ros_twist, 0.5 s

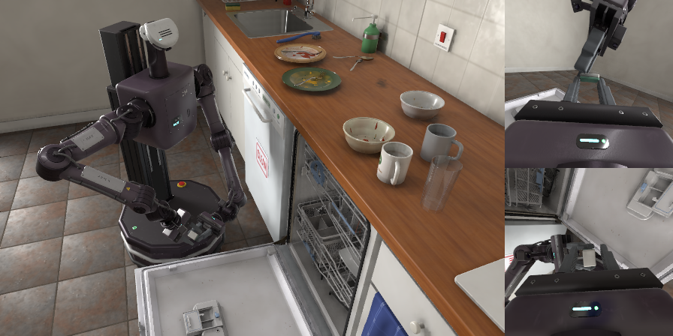R 365 -291 282, 32 44 -84, -16 -85 -51, 43. L 352 -271 261, -10 -98 16, -99 12 11, 33. Camera 1044 -1098 1352, -38 71 -59, 88 47 0

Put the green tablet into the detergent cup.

right_twist: {linear: {x: 0.000, y: 0.004, z: -0.002}, angular: {x: 0.00, y: 0.00, z: 0.00}}
right_gripper: {position: 0.006}
left_twist: {linear: {x: 0.000, y: 0.000, z: 0.000}, angular: {x: 0.00, y: 0.00, z: 0.00}}
left_gripper: {position: 0.000}
